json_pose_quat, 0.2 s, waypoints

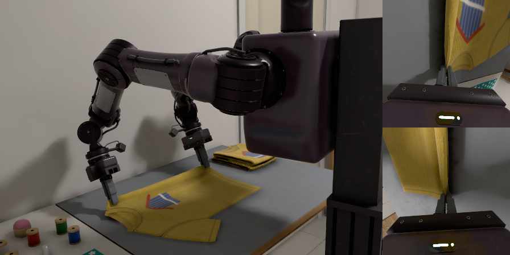R 469 -178 39, -42 5 -91, 90 -10 -42, 3. L 516 207 39, -42 5 -91, -90 10 42, 4. Base. Camera -303 828 494, 62 -75 -24, -78 -63 -5
{"right": {"position": [0.469, -0.178, 0.039], "rotation": [0.162, -0.728, -0.651, 0.140], "gripper": 0.003}, "left": {"position": [0.516, 0.207, 0.039], "rotation": [0.144, 0.650, -0.728, -0.162], "gripper": 0.004}, "base": [0.000, 0.000, 0.000]}

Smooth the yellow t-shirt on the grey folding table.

{"right": {"position": [0.479, -0.180, 0.033], "gripper": 0.000}, "left": {"position": [0.526, 0.207, 0.032], "rotation": [0.143, 0.650, -0.728, -0.162], "gripper": 0.001}}
